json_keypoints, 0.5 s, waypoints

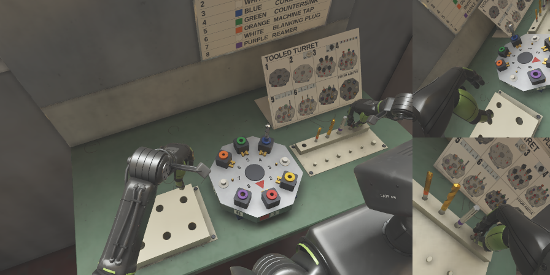R 469 -359 67, 8 1 -100, 99 13 8, 2, tips 15 36 125, 25 53 127, 7 54 127, -10 40 66, -22 39 60. L 380 312 276, 0 0 -100, -86 51 0, 58, tips 15 -10 125, 24 -83 126, 6 -83 125, -10 -40 66, -21 -40 59. Base. Camera -42 339 929, 61 -15 -78, -34 -93 -10
{"right": {"points": [459.5, -360.1, 186.3, 458.4, -360.4, 65.8, 480.4, -357.6, 67.6], "thumb": [15.0, 36.3, 125.2], "index": [24.7, 53.5, 126.5], "middle": [6.9, 53.6, 126.6], "ring": [-10.0, 39.9, 65.8], "little": [-21.7, 39.3, 59.6]}, "left": {"points": [380.1, 311.8, 396.2, 346.5, 331.8, 276.2, 413.6, 291.7, 276.2], "thumb": [15.1, -10.2, 124.6], "index": [23.7, -83.3, 125.5], "middle": [6.3, -83.5, 125.5], "ring": [-9.8, -40.1, 65.7], "little": [-21.0, -39.6, 59.0]}, "base": [0.0, 0.0, 0.000]}

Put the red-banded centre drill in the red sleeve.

{"right": {"points": [459.4, -360.0, 213.1, 459.4, -360.1, 92.7, 479.2, -357.6, 94.4], "thumb": [15.0, 41.3, 123.2], "index": [23.4, 51.4, 124.3], "middle": [5.8, 52.4, 124.2], "ring": [-10.0, 40.3, 61.1], "little": [-20.6, 39.3, 56.5]}, "left": {"points": [380.2, 311.8, 396.1, 346.7, 331.7, 276.1, 413.8, 291.7, 276.2], "thumb": [15.1, -10.4, 124.6], "index": [23.7, -84.1, 125.5], "middle": [6.3, -84.3, 125.5], "ring": [-9.9, -40.1, 65.5], "little": [-21.5, -39.5, 58.4]}}
